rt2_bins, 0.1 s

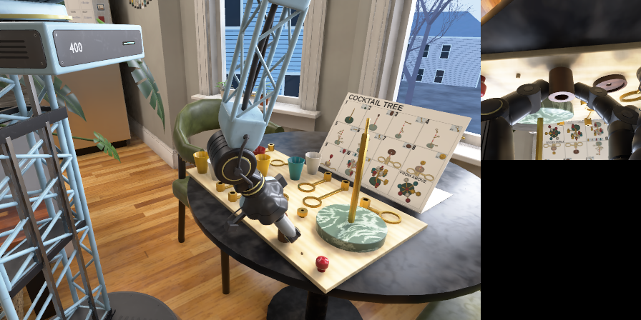R 560 67 50, 41 36 -84, -57 82 8, 27, tips 0 -26 175, 30 102 173, 0 24 177, -30 102 173. Base. Camera 531 -562 513, -11 91 -41, 99 12 -1

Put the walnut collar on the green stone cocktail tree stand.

0 130 129 139 128 128 128 235 128 128 128 128 126 129 128 128 128 128 126 129 128 128 128
